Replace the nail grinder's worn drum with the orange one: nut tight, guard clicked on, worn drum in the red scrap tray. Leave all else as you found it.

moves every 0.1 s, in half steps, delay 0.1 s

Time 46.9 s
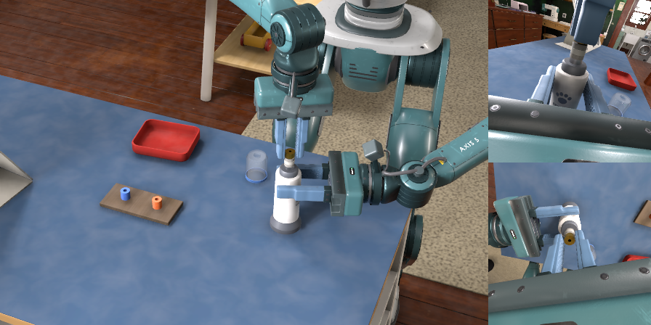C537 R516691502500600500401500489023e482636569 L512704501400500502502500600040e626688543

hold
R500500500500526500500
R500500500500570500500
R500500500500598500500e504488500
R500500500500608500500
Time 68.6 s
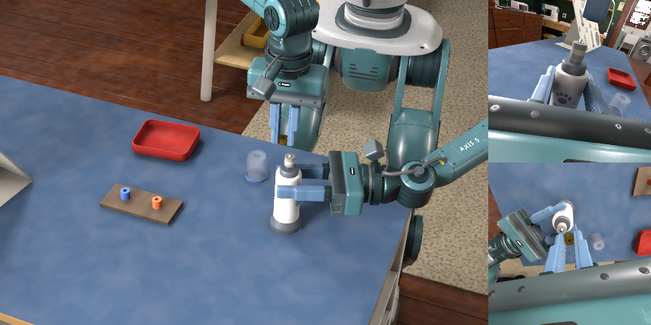C537 R512687505500600499403500525014e477633572 L512704501400500502502500600040e626688543

R425548552502524501500
R444576539503524499500e446524533
R457594527501522498500
R465602524500522500500
R469600521500522500500
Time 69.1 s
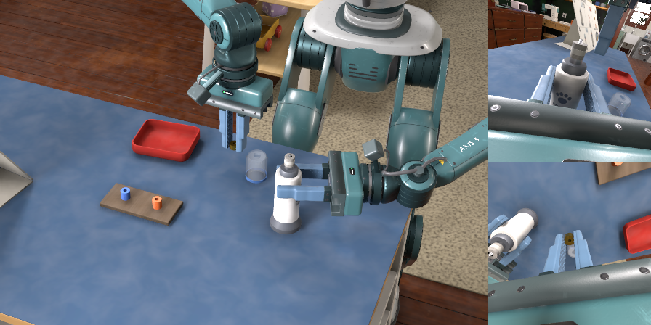C537 R494702517500600500411500546014e458638583 L512704501400500502502500600040e626688543

R476594516500522500500
R485584509500520500500
R494560504500512500500
R500538500500506500514
R501518498
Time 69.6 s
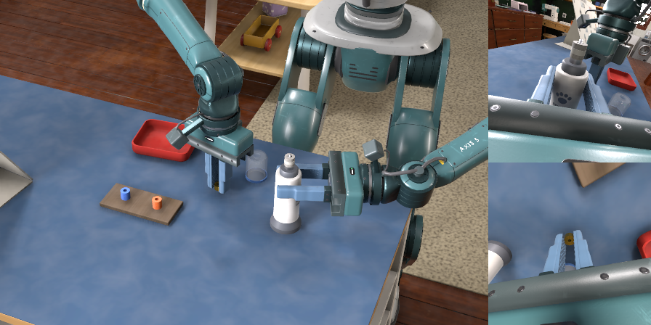C537 R488726521500600500421500561014e455649585 L512704501400500502502500600040e626688543

R500506500
hold
hold
hold
R503460497
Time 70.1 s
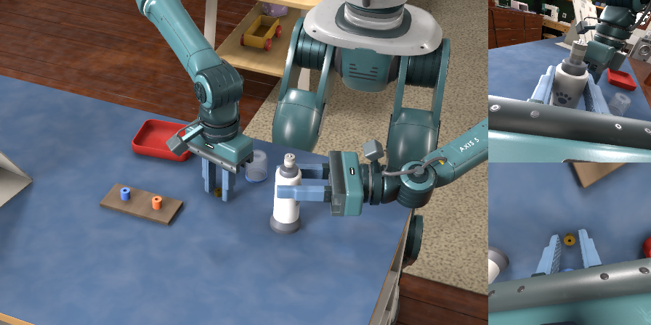C537 R488728521500600500422500562028e455650585 L512704501400500502502500600040e626688543

R510420493500502500500
R518402488
R527402483e517448490
R533398480500502500500
R534402478
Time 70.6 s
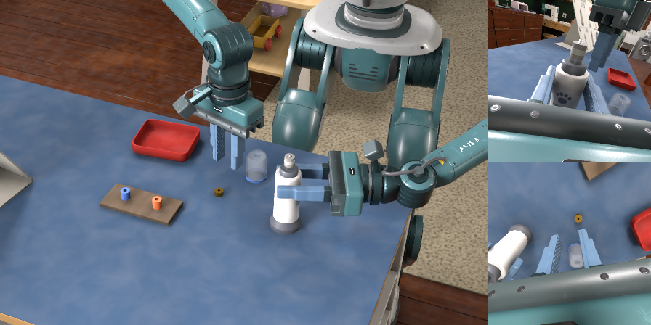C537 R493706518500600500422500563028e457641584 L512704501400500502502500600040e626688543

R543414471
R553432464500502500500
R564460458
R568488454
R565506457
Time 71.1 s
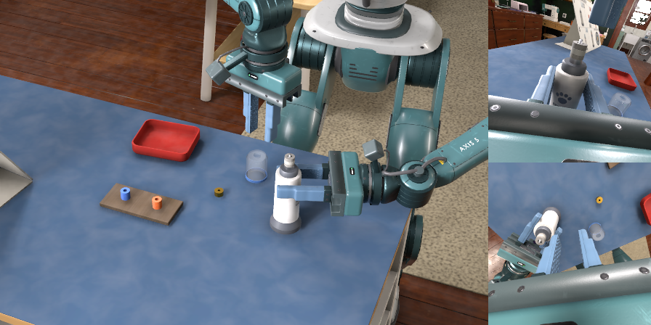C537 R509688507500600500423500564028e474632574 L512704501400500502502500600040e626688543

R554512462500502500500
R529508478
R510504493
hold
hold
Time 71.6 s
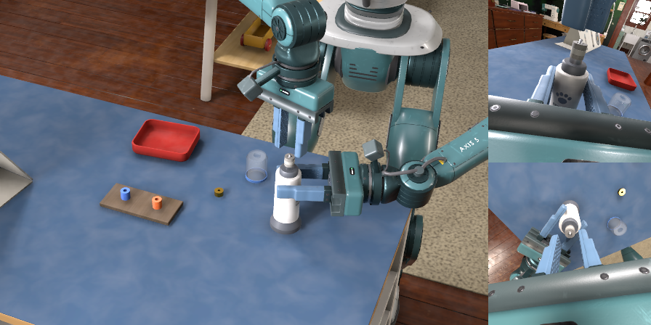C537 R517689502500600500424500565028e483634569 L512704501400500502502500600040e626688543

R498512499
R498524499
R498530499
R500526500
R499516502
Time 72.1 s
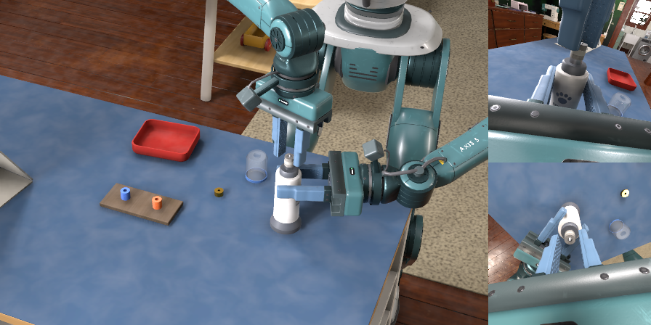C537 R516694502500600500424500565028e483636569 L512704501400500502502500600040e626688543

R500506500
hold
R500500500500500500472
hold
hold
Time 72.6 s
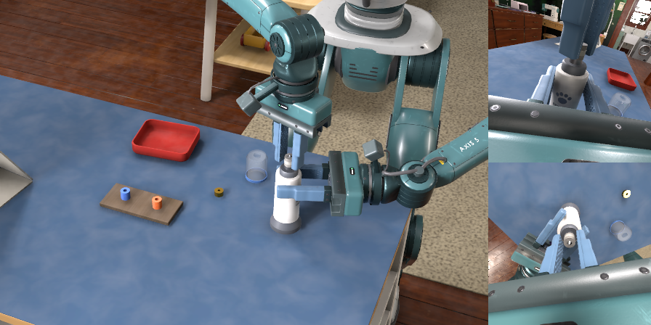C537 R516696502500600500424500565015e482637569 L512704501400500502502500600040e626688543

hold
hold
hold
R500480500
R498462504
R486456516
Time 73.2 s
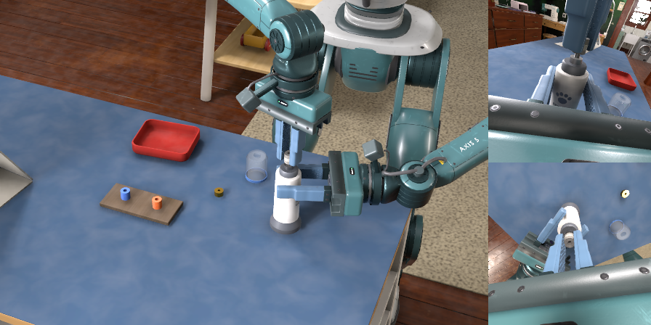C537 R516692502500600500424500565014e482635570 L512704501400500502502500600040e626688543

R468466532
R449492552500502500500
R433522567e408494551
R427536573
R428538573
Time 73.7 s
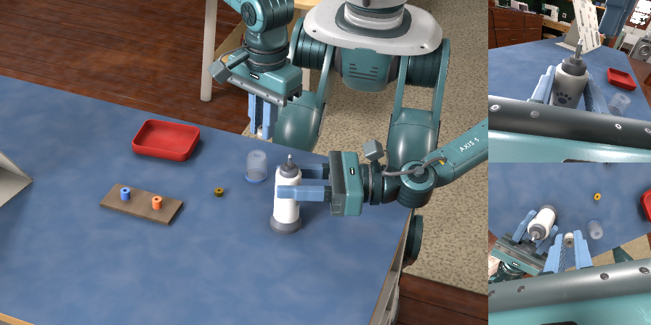C537 R504691515500600499424500566014e467632578 L512704501400500502502500600040e626688543

R430540574502502501500
R428538573
R428538575
R428538573
R428536573500502500500e447514581
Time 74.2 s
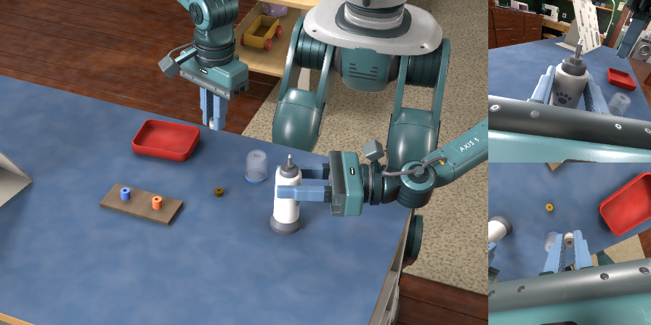C537 R484701535500600500425500566014e446636596 L512704501400500502502500600040e626687543

R428538573e455510583
R431540568e463516580
R438544560
R456552546
R473556527500502500500
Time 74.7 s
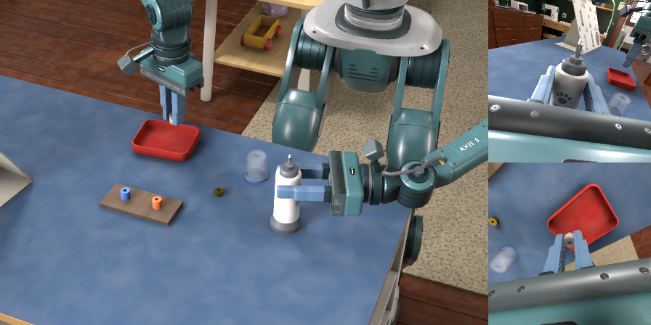C537 R466713554500600500426500567014e434641618 L512704501400500502502500600040e627688543

R488538512
hold
hold
hold
R497518501
R495538502
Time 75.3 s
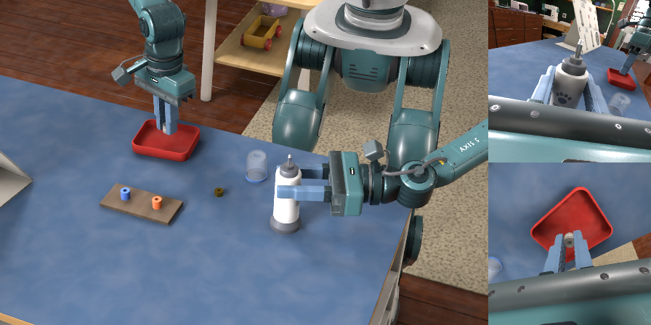C537 R464719556500600500426500567014e433644622 L512704501400500502502500600040e626688543

R495538502
R497524501500500500514
R500512500
R500504500
hold
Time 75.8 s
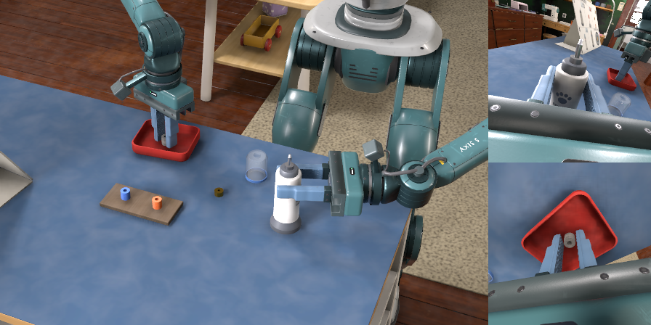C537 R463726557500600500426500567025e433647621 L512704501400500502502500600040e626688543

hold
hold
R503462497500502500500
R507426490
R506428461500504500503
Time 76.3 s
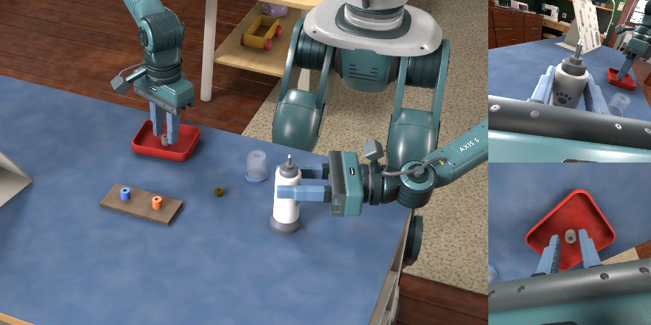C537 R464721556500600500427500568028e433646621 L512704501400500502502500600040e626688543

R506452433500508500500e520476445
R503476414502508501500e529484425
R498494405500506500500e536494418
R498506401500506500500
R496506400500508500500
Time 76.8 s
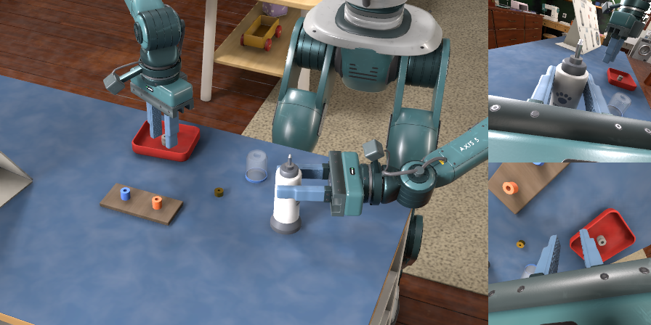C537 R464712535500600500431500572031e439641607 L512704501400500502502500600040e626688543

R496504400500508500500
R496508404497506501500
R497520429497506501500
R498534460499506502500
R497526481499504502500
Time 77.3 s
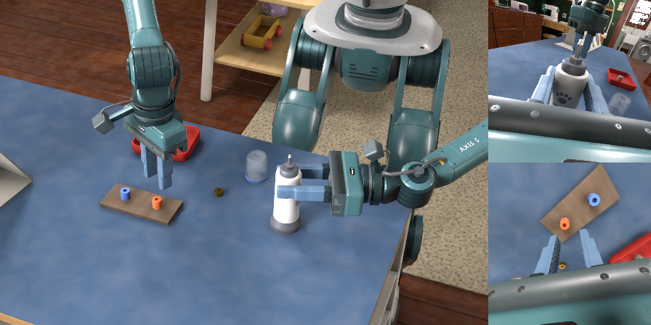C537 R463717512500600501436500577031e455647585 L512704501400500502502500600040e626688543

hold
hold
hold
R498514499
R495530496
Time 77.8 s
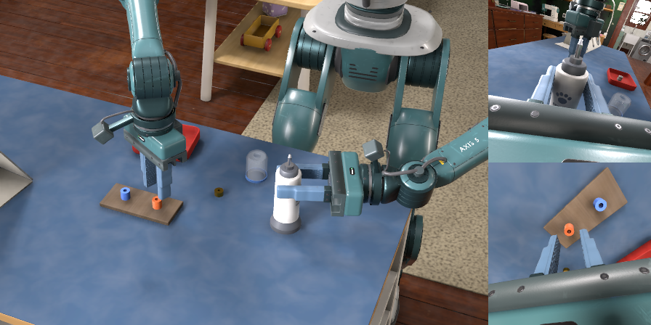C537 R463718511499600500437500578031e456648584 L512704501400500502502500600040e626688543

R497536497
R500532500
R499518502
hold
R500500500
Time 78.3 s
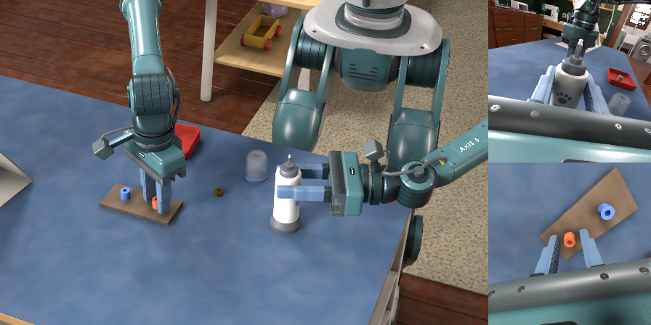C537 R462725510499600500437500578031e457651583 L512704501400500502502500600040e626688543

R500500500500500500469
hold
hold
hold
hold
hold
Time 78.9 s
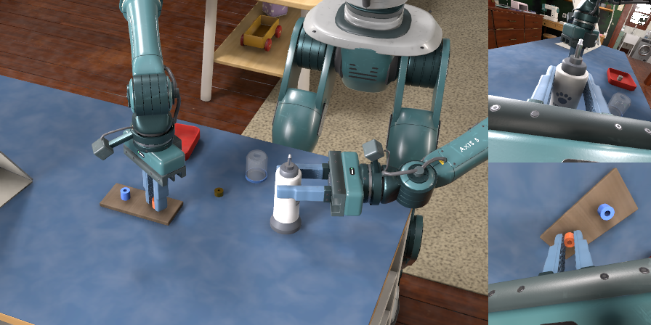C537 R462725510499600500437500578015e457651583 L512704501400500502502500600040e626688543

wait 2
R500482500
R503460499500496500500
R521438496500488500500
R542426494500482500500
R560424492500478500500
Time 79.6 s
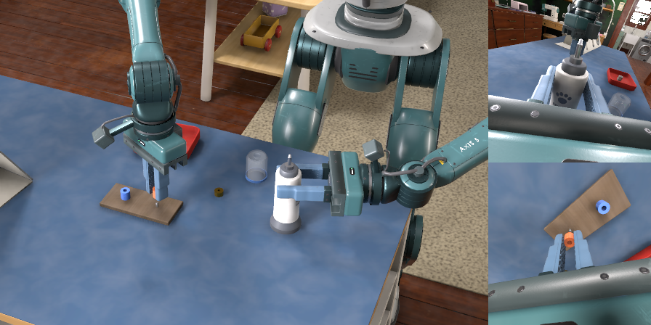C537 R465715510499600500432500574015e457645583 L512704501400500502502500600040e626688543

R572428490501478498500
R577430488501478498500
R580430487500478500500
R580432487500480500500e540462478
R580438487500480500500e545464476
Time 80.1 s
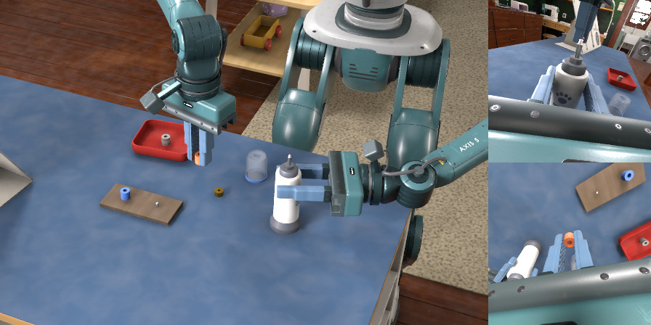C537 R483697507500600500420500560015e462638580 L512704501400500502502500600040e626688543

R582454488500478500500
R586472488500478500500
R584488487500480500500
R582500488500480500500
R566514490500484500500
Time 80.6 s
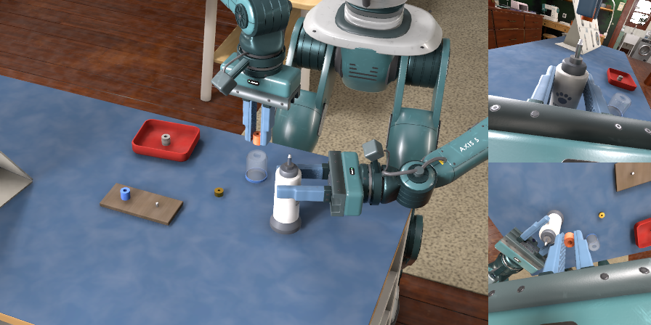C537 R506686504500600500410500543015e476632573 L512704501400500502502500600040e626688543

R543522493500490500500
R519516497
R504506500500498500500
hold
R500500500
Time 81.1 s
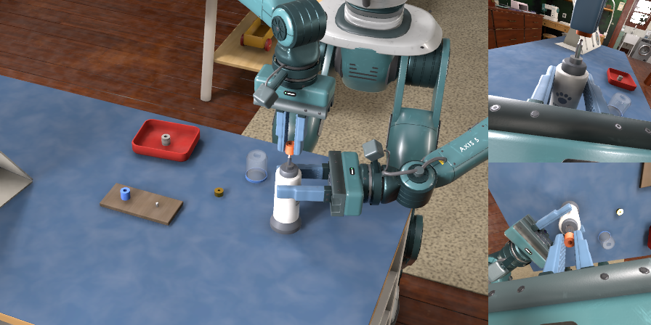C537 R516689502500600500406500534015e483634569 L512704501400500502502500600040e626688543

hold
R500504500
R500506500
R498510499
R498510499
R500512500
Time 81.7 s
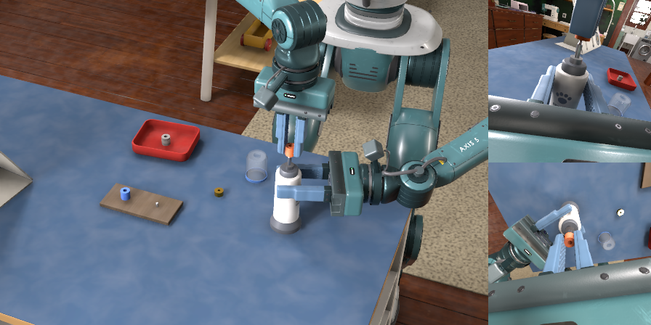C537 R516691502500600500406500534015e483635569 L512704501400500502502500600040e626688543

R502514501
R500518500
R500518500
R500512500
hold
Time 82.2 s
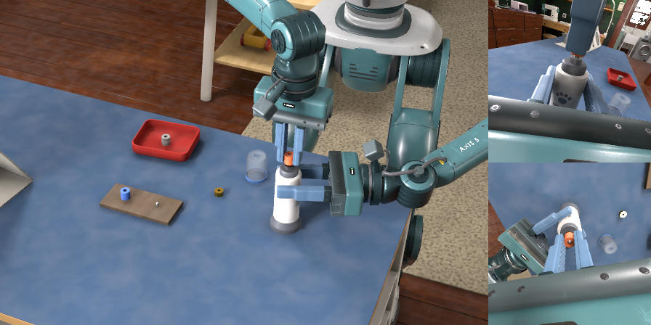C537 R516695502500600500406500534015e483637569 L512704501400500502502500600040e626688543

hold
R500500500500500500513
hold
hold
hold
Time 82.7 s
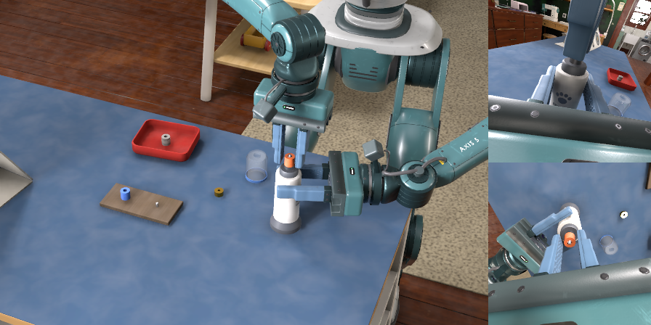C537 R516695502500600500406500534028e483637569 L512704501400500502502500600040e626688543

R500494500
R491472505500496500500
R478450514500492500500
R451462533500490500500
R425490550500490500500
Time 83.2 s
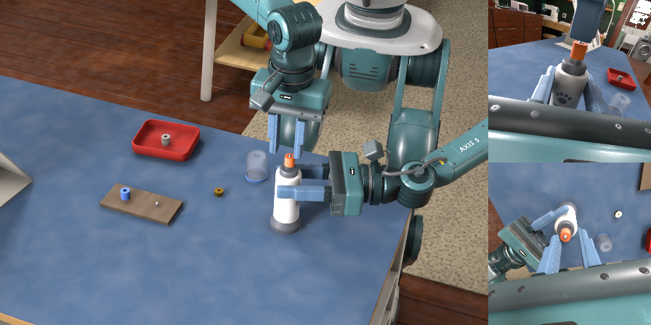C537 R513688504500600500405500531028e476633572 L512704501400500502502500600040e626688543

R419522556500490500500
R425548552500490500500e422512549
R440574541502492501500e441526540
R453590532502492501500e457538529
R464596523500492500500e470542519
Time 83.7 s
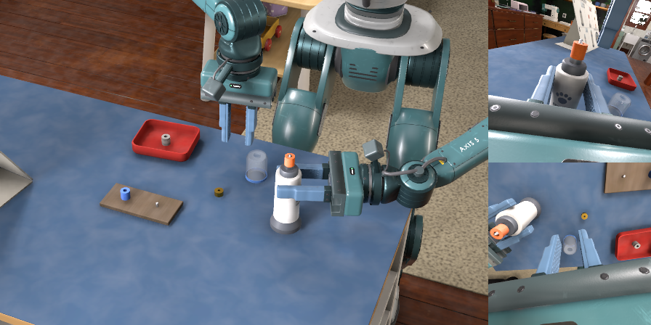C537 R495698517500600499403500523028e459636583 L512704501400500502502500600040e626688543

R470592519500492500500e478542514
R482582512501492498500e491536505
R493570506500492500500e498532499
R500540500e504520495
R500512500500498500500
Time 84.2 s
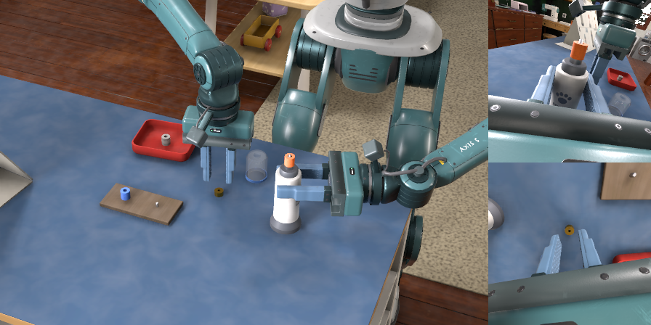C537 R488722521500600500401500515028e454647585 L512704501400500502502500600040e626688543

hold
hold
R501508498
R501518498
R500524500
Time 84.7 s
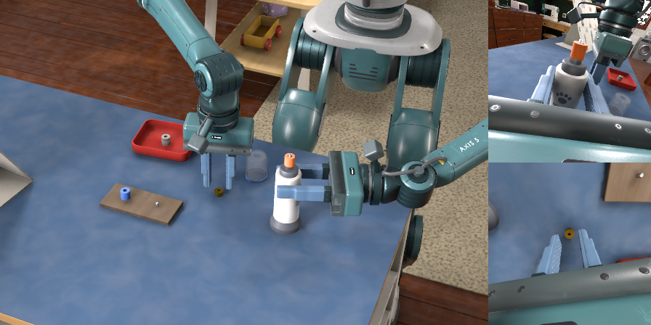C537 R488723521500600500401500514028e455648585 L512704501400500502502500600040e626688543

R498522499
hold
R500504500
hold
R500500500500500500472
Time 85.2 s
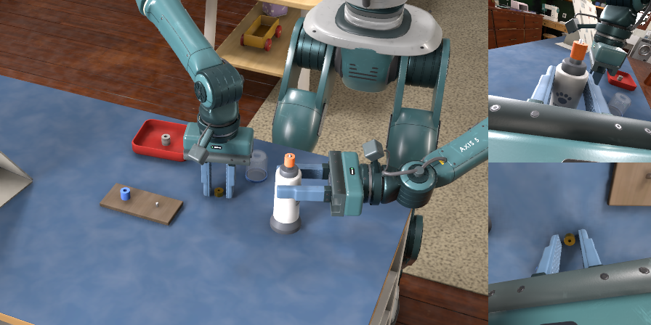C537 R488728521500600500401500514028e455650585 L512704501400500502502500600040e626688543

hold
hold
hold
hold
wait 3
R503464497500496500500
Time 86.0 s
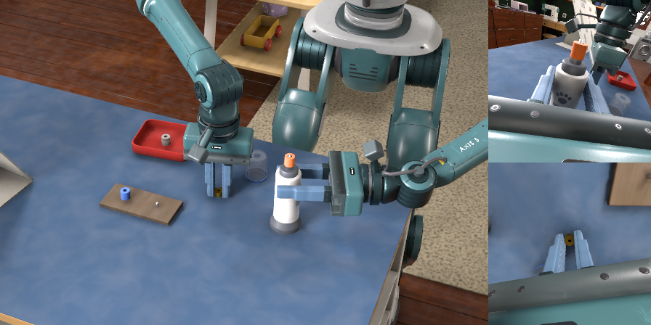C537 R488728521500600500401500514015e455650585 L512704501400500502502500600040e626688543

R507428494500490500500
R515412491500488500500
R521414487500488500500
R527410483500488500500
R529410480502488501500
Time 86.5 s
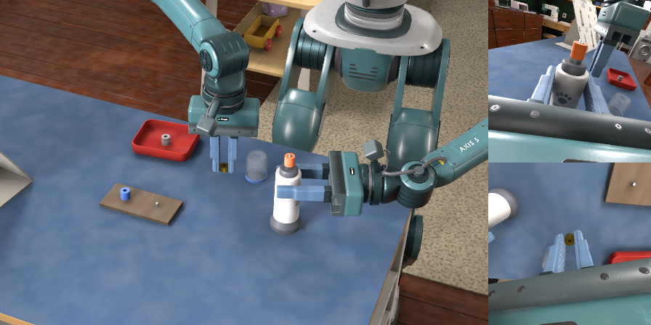C537 R491710519500600499400500506015e456642584 L512704501400500502502500600040e626688543

R533412480502488501500
R536420477500488500500
R547444468500488500500
R559468460500486500500
R565486457500486500500
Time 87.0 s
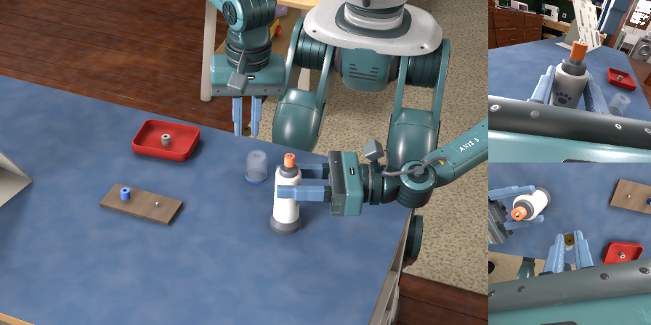C537 R501689512500600500400500495015e465634578 L512704501400500502502500600040e626688543

R562498458500488500500
R550512465500492500500
R534522478497494501500
R516516489
hold
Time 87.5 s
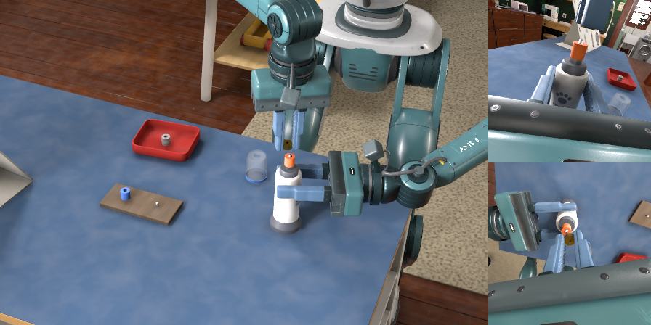C537 R516689503500600500401500485015e482635570 L512704501400500502502500600040e626688543

R500500500
R500500500
hold
R500502500
R500506500
R500508500
R500506500
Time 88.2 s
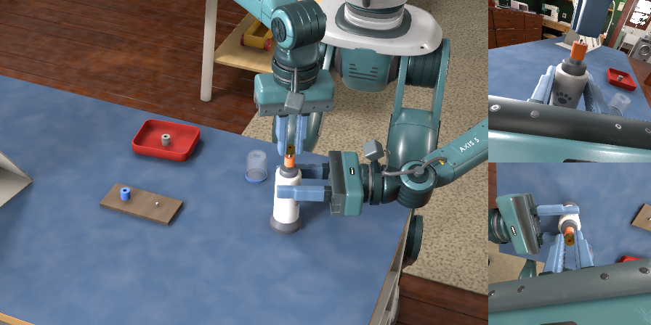C537 R516690502500600499401500484015e482636569 L512704501400500502502500600040e626688543

R500506500
R500506500
hold
hold
R500502500500546500500e502492501
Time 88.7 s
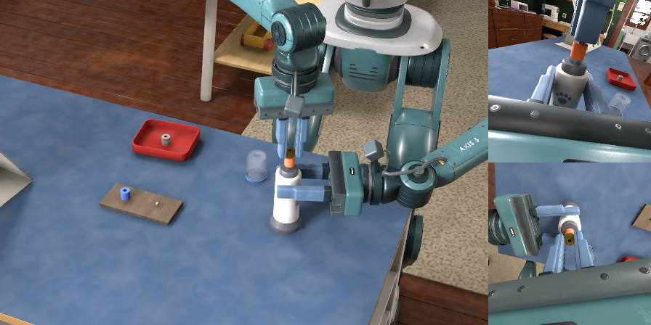C537 R516692502500600499401500484015e482637569 L512704501400500502502500600040e626688543

R500502500501592498500
R500502500501608498500
R500502500500610500500
R502502501500610500500
R500502500498610499500
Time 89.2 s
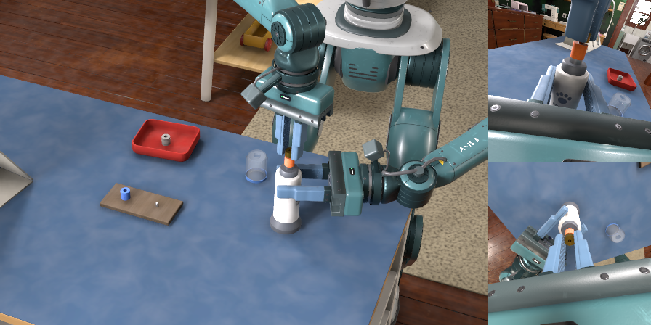C537 R516692502500600500424500564015e483635569 L512704501400500502502500600040e626688543

R500502500499610497500
R500502500501612498500e504488502
R503502499500612500500
R503502499500610500500
R500502500498610499500
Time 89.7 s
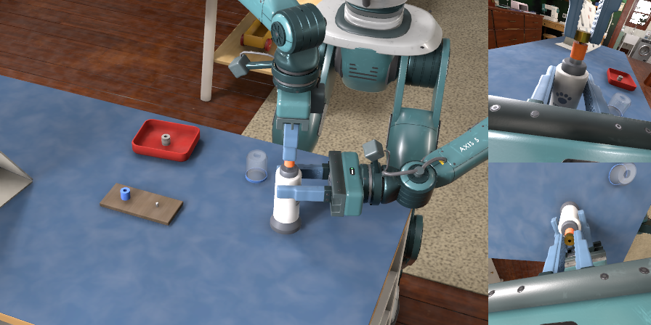C537 R516692502500600500518500598015e484633570 L512704501400500502502500600040e626688543

R500502500498610499500
R501502498500610500500
R501502498500610500500
R501502498498610499500
R501502498498610499500
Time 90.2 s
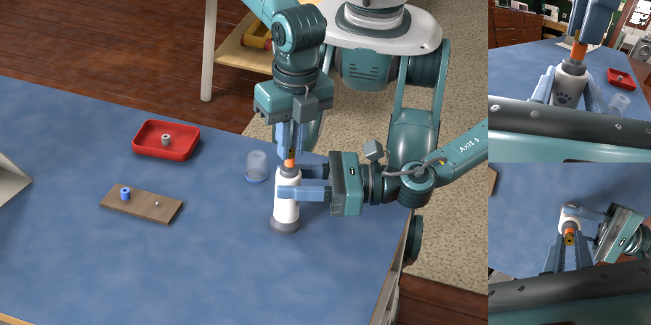C537 R516692502500600500594500534015e484631570 L512704501400500502502499600040e626688543

R501502498498610499500e505486502
R501502498500610500500
R501502498500610500500
R500502500498610499500
R500504500498610499500
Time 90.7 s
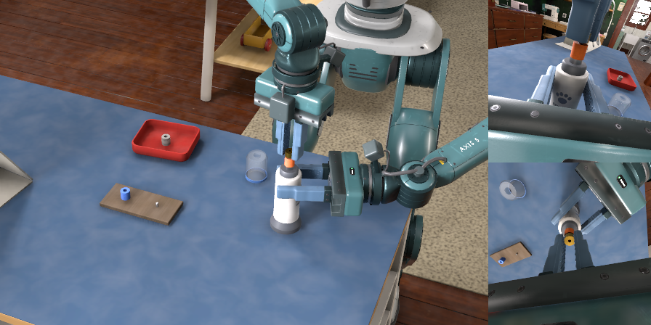C537 R516692502500600500577500436015e486628570 L512704501400500502502499600040e626688543

R501502498501610498500
R501504498501610498500
R500504500500610500500e510484502
R500504500500610500500
R500504500500602500500
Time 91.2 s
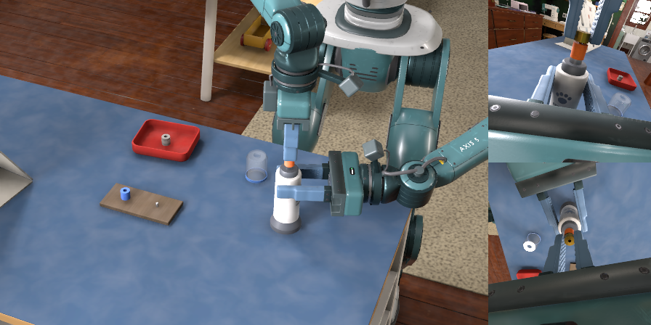C537 R516692502500600500484500401015e487625571 L512704501400500502502500600040e626688543

R500504500500564500500
hold
hold
hold
R500504500500500500510
R500504500500500500507
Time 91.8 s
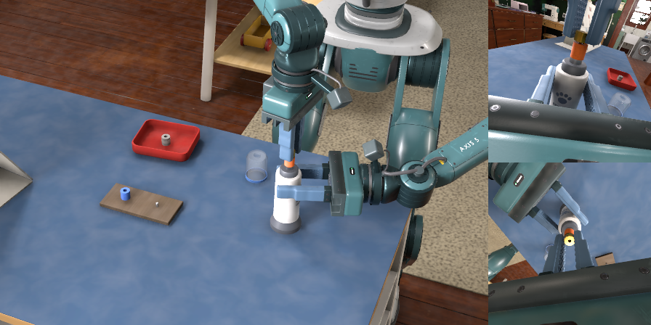C537 R516692502500600500447500415015e488624571 L512704501400500502502500600040e626688543

hold
hold
R500498500500474500500
R500498500500430500500
R500500500500400500500
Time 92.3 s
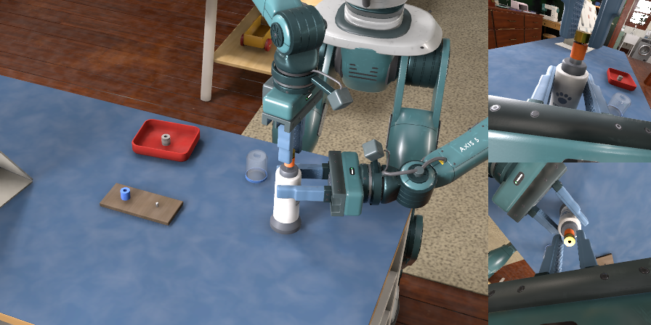C537 R516692502500600500454500411022e488624571 L512704501400500502502500600040e626688543

R500500500499390502500
R500498500499390502500
R500500500500390500500
R500500500500390500500
R500500500499390502500
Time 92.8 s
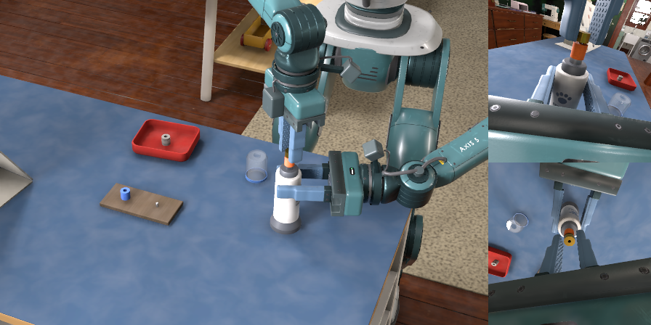C537 R516692502500600500550500413022e486627570 L512704501400500502502500600040e626688543

R500500500499390502500
R500500500502390501500
R500500500502390501500
R500500500500390500500
R498500499500390500500e497502501
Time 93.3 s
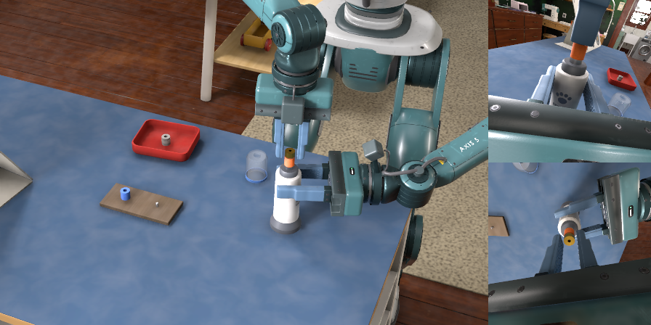C537 R517692502500600500600500499022e485630570 L512704501400500502502500600040e626688543

R500498500500390500500
R503498499500390500500
R500500500500390500500
R500500500500390500500
R500500500500390500500
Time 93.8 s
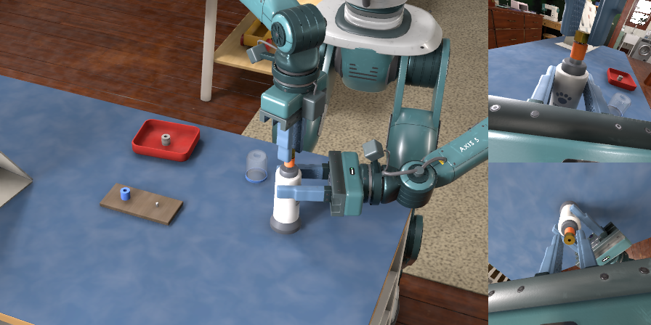C537 R516692502500600500551500586022e484632570 L512704501400500502502500600040e626688543

R500500500500390500500
R498500499499390502500
R500500500499390502500
R500500500500390500500
R500500500500390500500
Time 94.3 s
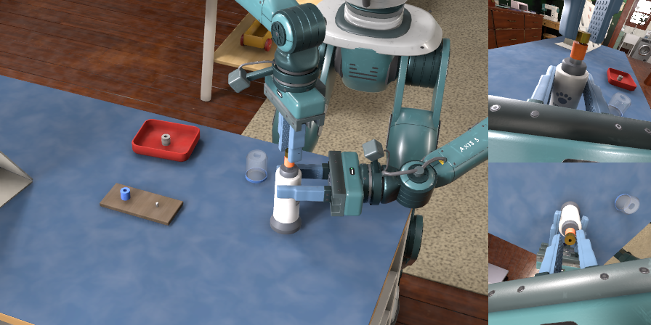C537 R516692502500600500443500582022e483635569 L512704501400500502502500600040e626688543

R500500500501390503500
R500500500501390503500
R500500500500390500500
R500500500500416500500e500496500
R500500500500460500500
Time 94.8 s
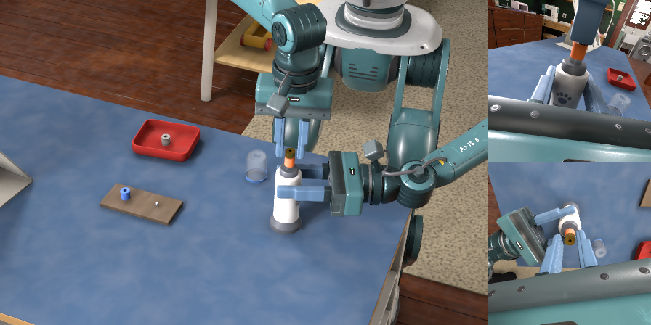C537 R516692502500600500400500494022e483636569 L512704501400500502502500600040e626688543

R500500500500490500500
hold
R500500500500500500478
hold
hold
